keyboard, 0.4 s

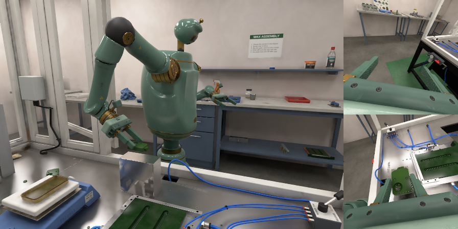R -131 264 698, 75 59 -29, -35 -1 -94, 46. L 396 237 1371, 57 34 -74, -80 3 -60, 110. Base. Camera 459, 0 22 98, 100 0 0

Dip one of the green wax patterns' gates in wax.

R> a32 f3 s35 k4 e2 j14 x10
